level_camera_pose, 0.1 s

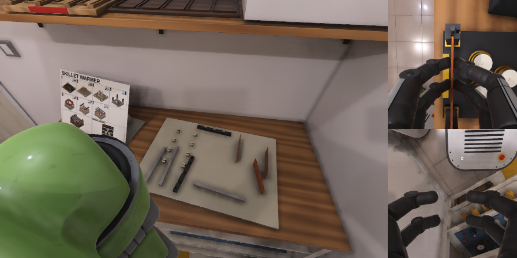R 238 831 -91, 1 100 0, -78 0 63, 34, tips 19 -25 130, 18 25 131, -18 25 131, -18 -25 130. L -541 636 335, -33 94 6, 16 0 99, 0, tips 19 6 146, 18 -7 146, -18 -7 146, -18 7 146. Base. Head 39 46. Camera 1599, 0 72 70, 100 0 0
R560708227501600500422500563034t500500500i500500500m500500500r500500500 L365659334467594506516500599000t500500500i500500500m500500500r500500500 B500500500 E500500

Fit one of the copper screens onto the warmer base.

R560708227500600500422500563034 L365663334467594506516500599000t500489494i500517492m500516492r500484492 E499500
